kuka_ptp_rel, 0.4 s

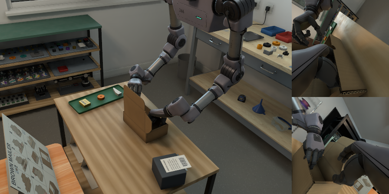R joints -23 4 75 -69 59 48, 310 -90 894, 43 58 -69, 38 58 72, 45, tips 15 17 124, 23 76 126, 5 78 126, -11 40 66, -27 38 59. L joints -20 -3 82 -131 52 57, 289 51 799, 35 -3 -94, -5 100 -5, 43, tips 15 -18 125, 23 -76 126, 5 -76 125, -11 -40 66, -27 -38 59. Torso joints 624. Base. Camera 1006 969 1742, -49 -68 -54, -83 56 4

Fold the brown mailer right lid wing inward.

R: PTP_REL {A1 -1.42, A2 1.51, A3 8.17, A4 -16.38, A5 -1.72, A6 9.92}
R: GRIP(44.1)
L: GRIP(44.1)
L: SET_thumb({thumb_x 0.3, thumb_y 0.2, thumb_z 1.0})
